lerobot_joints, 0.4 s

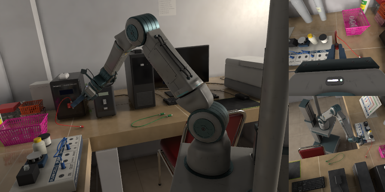R joints 14 32 -18 98 84 53 67, 684 -148 197, 71 41 -56, 49 -87 -2, 12. Torso joints 457. Base. Camera 69 629 486, 29 -91 -29, -96 -28 -8
{"j1.pos": 13.7, "j2.pos": 31.7, "j3.pos": -18.5, "j4.pos": 98.0, "j5.pos": 84.0, "j6.pos": 53.2, "j7.pos": 66.9, "grip.pos": 10, "t1.pos": 457.1, "forward.pos": 0.0, "left.pos": 0.0, "turn_left.pos": 0.0}

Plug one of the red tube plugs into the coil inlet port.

{"j1.pos": 8.8, "j2.pos": 27.2, "j3.pos": -12.9, "j4.pos": 114.1, "j5.pos": 100.2, "j6.pos": 45.4, "j7.pos": 49.6, "grip.pos": 0, "t1.pos": 457.1, "forward.pos": 0.0, "left.pos": 0.0, "turn_left.pos": 0.0}
